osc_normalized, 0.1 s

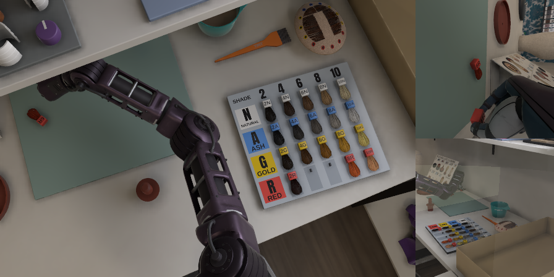R 662 -268 75, 61 -28 -74, 26 95 -15, 8, tips 13 24 104, 13 51 105, 5 36 54, -8 34 49, -18 33 44. Base. Camera 126 -166 1130, 14 -19 -97, -81 -59 0

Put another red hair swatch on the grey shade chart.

[-0.087, -0.123, 0.000, -0.086, 0.000, 0.045, 1.00, 0.000, 0.000, 0.000, 0.000, 0.000, 0.000, 0.000, 0.000, 0.000, 0.000, 0.000, 0.000, 0.000, 0.000, 0.000, 0.000, 0.000, 0.000]
